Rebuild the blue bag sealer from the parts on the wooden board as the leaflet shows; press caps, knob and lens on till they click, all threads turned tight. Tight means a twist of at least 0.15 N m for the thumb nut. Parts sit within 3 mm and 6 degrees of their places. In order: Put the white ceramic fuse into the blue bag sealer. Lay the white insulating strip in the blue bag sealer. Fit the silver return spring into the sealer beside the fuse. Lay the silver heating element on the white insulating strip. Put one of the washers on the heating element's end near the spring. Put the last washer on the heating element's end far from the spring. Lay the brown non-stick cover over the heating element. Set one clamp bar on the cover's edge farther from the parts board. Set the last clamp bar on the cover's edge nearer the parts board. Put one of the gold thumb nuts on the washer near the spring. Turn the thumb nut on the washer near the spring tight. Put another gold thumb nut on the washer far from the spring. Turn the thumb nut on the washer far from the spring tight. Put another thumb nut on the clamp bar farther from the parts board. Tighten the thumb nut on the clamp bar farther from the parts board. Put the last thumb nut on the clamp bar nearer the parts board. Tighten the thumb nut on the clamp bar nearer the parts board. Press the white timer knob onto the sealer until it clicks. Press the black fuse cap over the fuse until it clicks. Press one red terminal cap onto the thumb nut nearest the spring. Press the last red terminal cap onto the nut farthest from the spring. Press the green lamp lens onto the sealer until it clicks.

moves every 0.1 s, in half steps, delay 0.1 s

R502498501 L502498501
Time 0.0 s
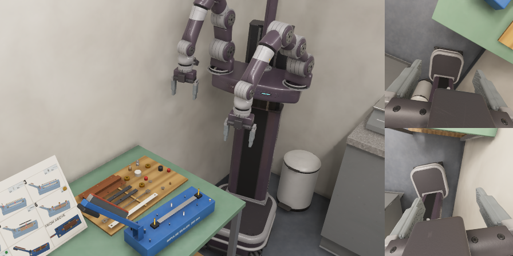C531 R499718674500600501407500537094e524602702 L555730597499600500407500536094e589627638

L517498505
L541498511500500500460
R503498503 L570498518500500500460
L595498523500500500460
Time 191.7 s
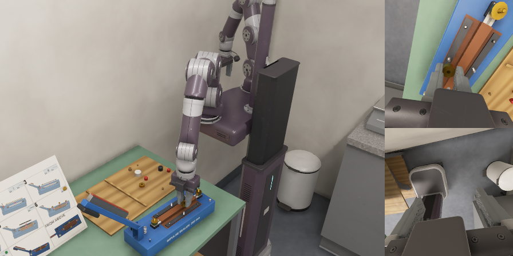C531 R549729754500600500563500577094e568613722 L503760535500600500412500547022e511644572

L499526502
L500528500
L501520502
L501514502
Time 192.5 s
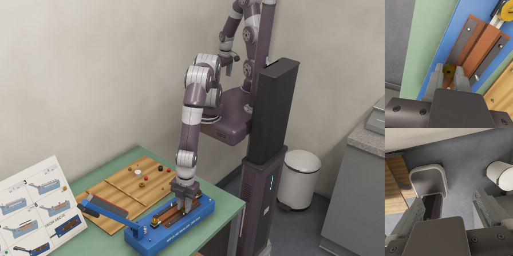C531 R549729754500600500563500577094e568613722 L503767535500600500411500546022e510649569

L500506500
hold
hold
hold
L499498502500452500500
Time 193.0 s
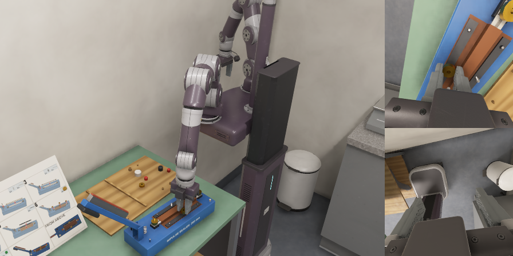C531 R549729754500600500563500577094e568613722 L503769535500600500411500546022e510650568

L499498502500406500500
L499500502500388500500
L499500502500388500500
L500500500498386499500
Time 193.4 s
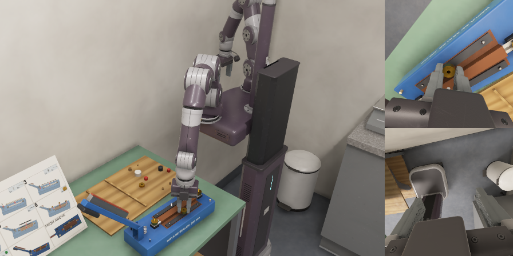C531 R549729754500600500563500577094e568613722 L503769535500600500400500495022e510650568

L500500500498386499500
L499500502500384500500
L500500500500384500500
L500500500500384500500
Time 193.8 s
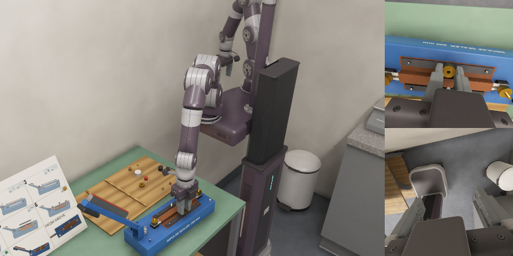C531 R549729754500600500563500577094e568613722 L503769535500600500436500423022e510650568

L500500500498392499500
L500502500498432499500
L500502500
L500502500500504500500
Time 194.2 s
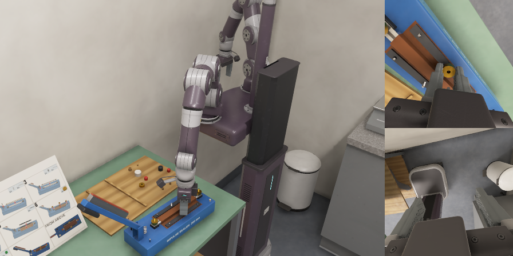C531 R550729754500600500563500577094e568613722 L503769535500600500501500400022e510651568

L500502500498520499500
L500502500499554502500
L500502500499588502500
L500500500500604500500
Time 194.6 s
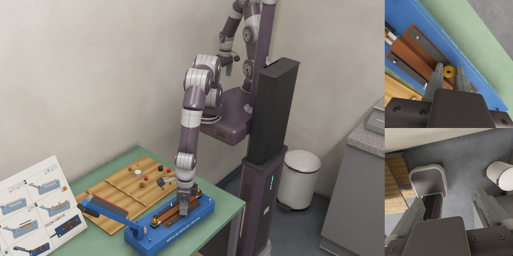C531 R550729754500600499563500577094e568613722 L503770535500600500486500401022e510651568

L500500500500606500500
L500500500500610500500
L500500500500608500500
L500500500500610500500
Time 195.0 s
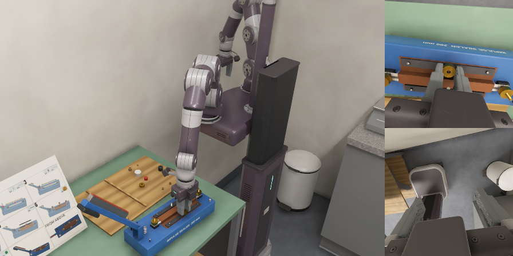C531 R550729754500600499563500577094e568613722 L503770535500600500422500437022e510651568

L500500500500610500500
L500500500500608500500
L500500500500608500500
L500500500500610500500
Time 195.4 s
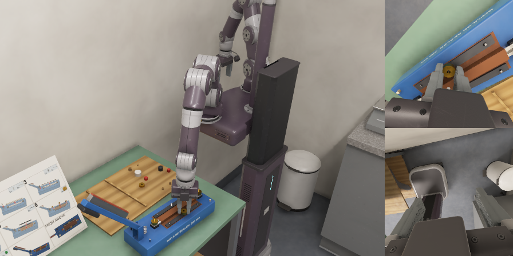C531 R550729754500600500563500577094e568613722 L503770535500600500401500510022e510651568

L500500500500610500500
L500500500500608500500
L500500500500606500500
Re499500502 L500500500499608502500e503504505
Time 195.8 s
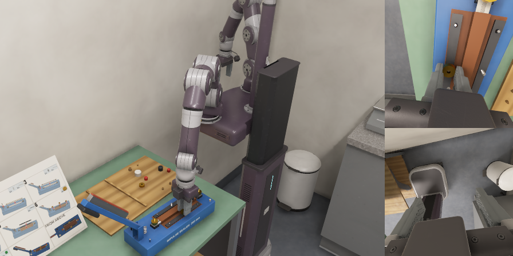C531 R550729754500600500563500577094e568613722 L503770535500600500444500583022e510651567

L500498500499608502500
L500498500500608500500
L500498500500606500500
L500498500500606500500
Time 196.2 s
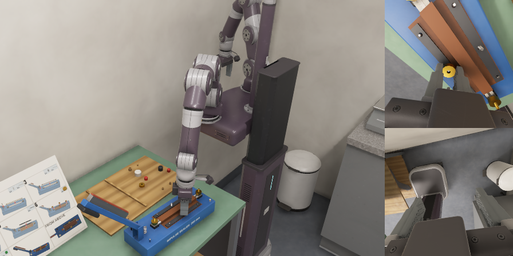C531 R549729754500600500563500577094e568613722 L503770535500600500519500598022e510651568

L500498500500606500500
L500498500500608500500
L500498500500606500500
L500498500499606502500
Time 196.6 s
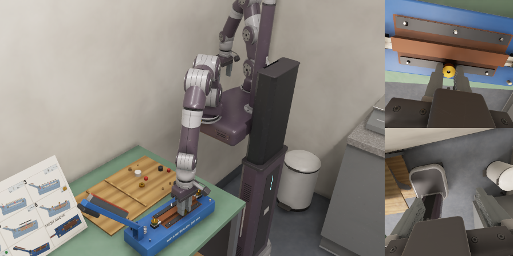C531 R549729754500600500563500577094e568613722 L503770535500600500582500557022e510651568

L500498500499600502500
L500498500500564500500
L500498500498524499500
hold
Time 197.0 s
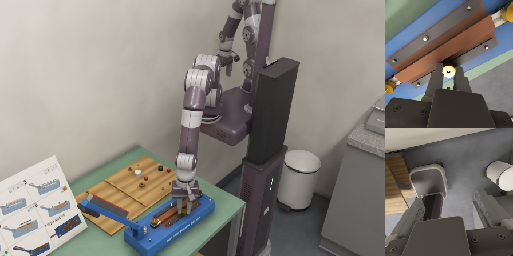C531 R549729754500600500563500577094e568613722 L503770535500600500600500505022e510651568

L500498500500500500500
hold
hold
L500498500500496500510
